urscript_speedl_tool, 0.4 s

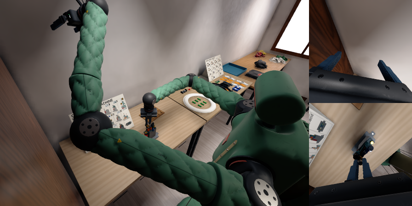R 1 757 762, 0 100 0, 99 0 11, 13. L -407 163 762, -85 47 24, 38 24 89, 110. Base. Camera 950, 4 60 80, 100 -6 0

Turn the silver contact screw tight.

speedl(in_tool([-0.001, 0.002, 0.000, 0.00, 0.02, 2.03]), a=5) # right
rq_move(232) # right
speedl(in_tool([0.000, 0.000, 0.000, 0.00, 0.00, 0.00]), a=5) # left
rq_move(0) # left
set_base([0.000, 0.000, 0.000])
